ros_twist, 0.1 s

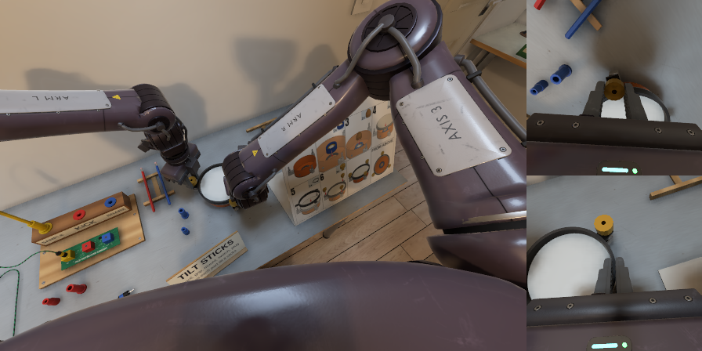R 482 7 866, 67 9 -73, 12 -99 -1, 4. L 482 163 872, -1 -1 -100, 89 -45 0, 27. Base. Camera 125 -9 1425, 53 -8 -85, -14 -99 0

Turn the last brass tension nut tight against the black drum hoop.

right_twist: {linear: {x: 0.000, y: 0.000, z: 0.000}, angular: {x: 0.00, y: 0.00, z: 0.00}}
right_gripper: {position: 0.000}
left_twist: {linear: {x: 0.000, y: 0.000, z: 0.000}, angular: {x: -0.03, y: -0.04, z: -1.96}}
left_gripper: {position: 0.019}
cmd_vel: {linear: {x: 0.000, y: 0.000}, angular: {z: 0.00}}
